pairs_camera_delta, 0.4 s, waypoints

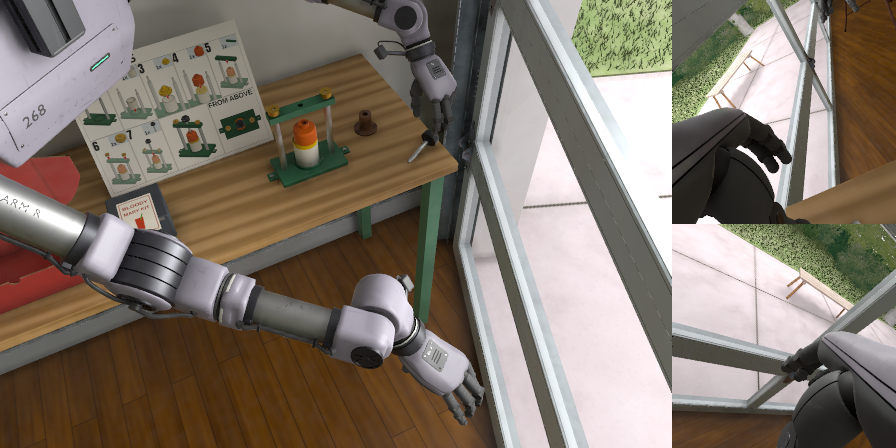R 174 262 935, 7 63 77, 89 30 -33, 96, tips 15 -12 123, 26 105 124, 5 106 125, -16 106 122, -40 102 103. L 203 -232 1252, 3 66 75, -54 -62 56, 56, tips 15 -12 124, 24 -82 125, 5 -83 125, -11 -40 66, -27 -38 59. Base. Camera 961, -7 -64 -77

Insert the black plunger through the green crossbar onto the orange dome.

R: position x=+0 y=+0 z=+0 | L: position x=+26 y=-5 z=+92 rotation rx=-1.1 ry=-9.2 rz=-10.6 grip=+1 thumb thumb_x=+0 thumb_y=-1 thumb_z=+0 index index_x=+0 index_y=-1 index_z=+0 middle middle_x=+0 middle_y=+0 middle_z=+0 ring ring_x=+0 ring_y=+0 ring_z=+0 little little_x=+0 little_y=+0 little_z=+0 | base forward=+0 left=+0 turn_left=+0.0
